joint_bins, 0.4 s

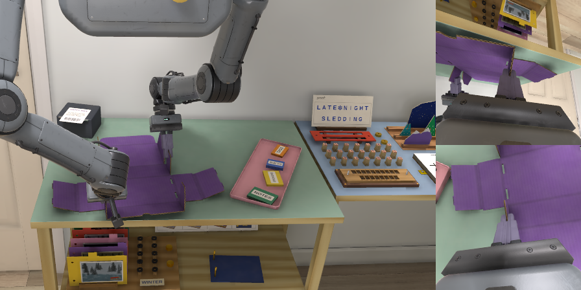R joints 4 -8 -11 64 -5 -102 16, 298 -108 51, -54 -3 -84, -6 100 -1, 2. L joints -46 10 -48 88 50 0 14, 79 92 62, 68 4 -73, -5 100 0, 3. Torso joints 729. Base. Camera -1019 105 870, 83 -23 -50, -22 -97 8

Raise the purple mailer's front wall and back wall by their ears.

131 127 128 124 129 129 128 13 133 131 142 171 110 35 102 14 128 128 128 128
